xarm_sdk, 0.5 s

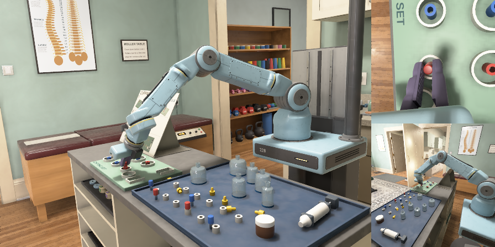R 706 -229 49, 10 -56 -82, -98 -18 0, 13. Base. Camera 1108 762 373, -55 -81 -18, -82 57 -6
arm.set_servo_cartesian([706.4, -229.4, 48.9, -180.0, -34.9, -79.6])
arm.set_gripper_position(157)
base.move(0.0, 0.0, 0.0)

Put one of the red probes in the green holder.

arm.set_servo_cartesian([706.4, -229.4, 46.9, -180.0, -34.9, -79.6])
arm.set_gripper_position(334)
base.move(0.1, -0.2, 0.0)
